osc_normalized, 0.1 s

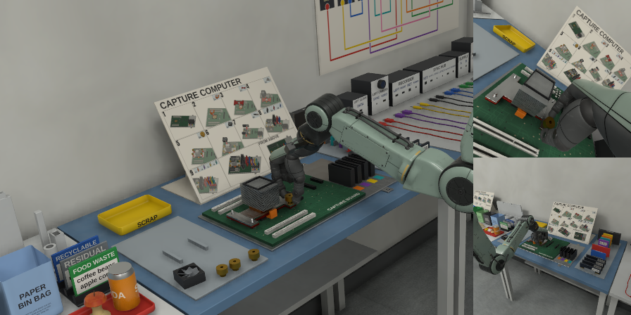R 638 78 852, 1 0 -100, 100 -7 1, 15, tips 21 32 149, 21 78 151, 8 53 85, -14 50 75. Base. Camera -389 1007 1493, 74 -56 -36, -63 -76 -11

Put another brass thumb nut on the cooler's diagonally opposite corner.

[0.000, 0.000, 0.000, 0.000, 0.000, 0.000, 0.74, 0.000, 0.000, 0.000, 0.000, 0.000, 0.000, 0.000, 0.000, 0.000, 0.000, 0.000, 0.000, 0.000, 0.000, 0.000]
